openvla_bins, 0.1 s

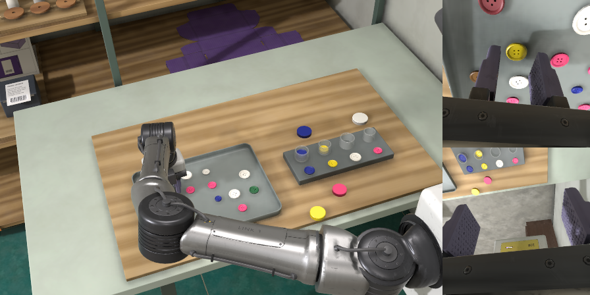R 377 -367 1271, 5 70 71, 95 -26 19, 94. L -133 101 1430, 6 70 71, 94 -28 21, 35. Base. Camera 1949, -5 -70 -71

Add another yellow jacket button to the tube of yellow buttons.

128 128 128 128 128 128 255 128 130 130 128 128 128 94 128 128 128
